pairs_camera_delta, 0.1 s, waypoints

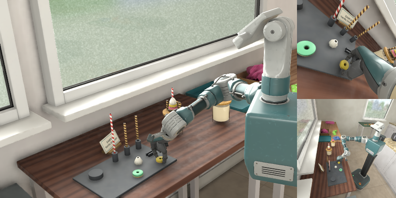R 49 244 1517, 14 90 41, -58 -27 77, 21, tips 15 22 124, 15 72 125, 6 44 73, -10 41 66, -21 39 59. Base. Camera 816, -6 -93 -37

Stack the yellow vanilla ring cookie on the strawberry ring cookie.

position x=+0 y=-9 z=-4 grip=-3 thumb thumb_x=+0 thumb_y=+2 thumb_z=+0 index index_x=+0 index_y=-3 index_z=+0 middle middle_x=+0 middle_y=+0 middle_z=-1 ring ring_x=-1 ring_y=+0 ring_z=-1 little little_x=+0 little_y=+0 little_z=-1 | base forward=-1 left=-1 turn_left=+0.0
